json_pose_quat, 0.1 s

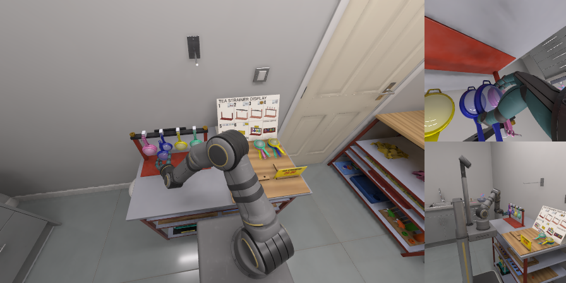R 499 333 955, 100 0 0, 0 77 -64, 65, tips 13 3 105, 18 79 106, 3 81 105. Base. Head -8 47. Camera 19 149 1554, 67 -10 -73, -14 -99 0
{"arm": {"position": [0.499, 0.333, 0.955], "rotation": [0.664, -0.240, 0.665, -0.242], "gripper": 0.065, "thumb": [0.013, 0.003, 0.105], "index": [0.018, 0.079, 0.106], "middle": [0.003, 0.081, 0.105]}, "base": [0.000, 0.000, 0.000], "head": [-0.139, 0.821]}

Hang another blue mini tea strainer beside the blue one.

{"arm": {"position": [0.508, 0.332, 0.954], "rotation": [0.665, -0.248, 0.658, -0.250], "gripper": 0.050, "thumb": [0.013, 0.013, 0.105], "index": [0.018, 0.072, 0.106], "middle": [0.003, 0.078, 0.105]}}
